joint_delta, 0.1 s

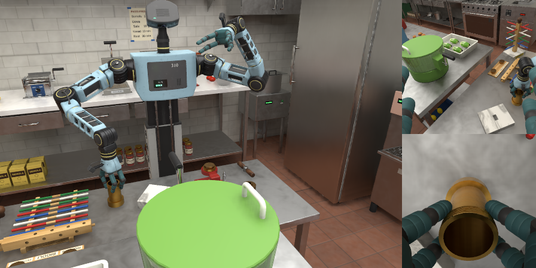R joints 51 62 -72 96 -109 75 4, 452 -329 91, 0 0 -100, -88 -48 0, 30, tips 19 -23 130, 19 23 131, -19 24 131, -19 -25 131. L joints 60 49 -3 133 -90 82 -76, 408 132 621, 62 -72 -31, -78 -62 -10, 112, tips 19 66 131, 19 -66 131, -19 -66 131, -19 66 131. Torso joints 772. Base. Camera 1517 -309 733, -87 30 -38, 33 94 -1

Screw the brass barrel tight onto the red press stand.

R540543524626486546512485t499520493i500469486m500469486r500532486 L497501504502502500500500 B500500500
